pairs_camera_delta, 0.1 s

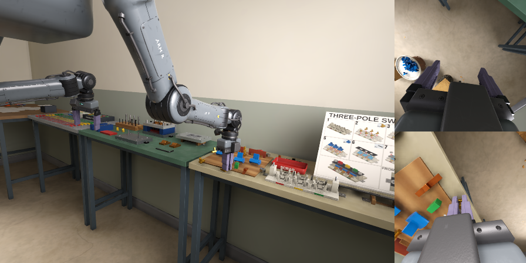R 125 148 861, -5 98 20, -78 9 -62, 10. L -518 -32 961, -16 90 39, 96 23 -14, 94. Base. Camera 334, 5 -98 -21

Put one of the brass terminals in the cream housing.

R: position x=+0 y=-2 z=+0 grip=-10
